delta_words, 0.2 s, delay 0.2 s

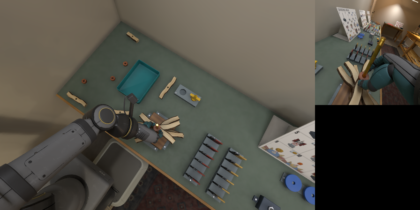R -2 517 37, 30 90 30, 71 0 -70, 11, tips 13 22 104, 13 56 105, 6 36 57. Base. Camera 729, 0 97 23, 100 0 0

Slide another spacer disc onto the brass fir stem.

R down 6 open 3t500499500i500502500m500500500
